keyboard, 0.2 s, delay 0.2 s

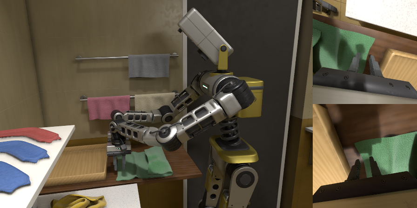R -224 531 1135, -3 100 -1, 98 3 19, 27. L -193 530 969, -3 100 -1, -98 -3 -18, 27. Base. Camera 571, -1 23 97, 100 3 0

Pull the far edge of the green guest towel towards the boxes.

R> d3 f7 w1 z3 L> d2 f7 w1
